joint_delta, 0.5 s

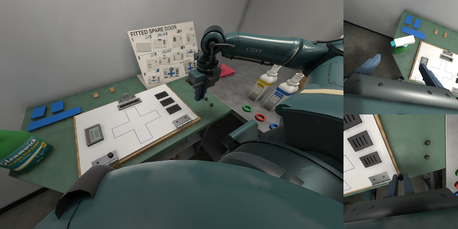R joints 103 79 -97 123 -84 94 -131, 354 -334 98, -1 0 -100, -8 -100 1, 15. L joints 140 68 -99 120 -80 99 -122, 396 302 309, 46 7 -88, 14 -99 -1, 105. Torso joints 306. Base. Head -31 49. Camera 96 -40 418, 56 -34 -76, -52 -86 0

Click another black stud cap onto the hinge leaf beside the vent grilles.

R450390500546473447598485 B500500500
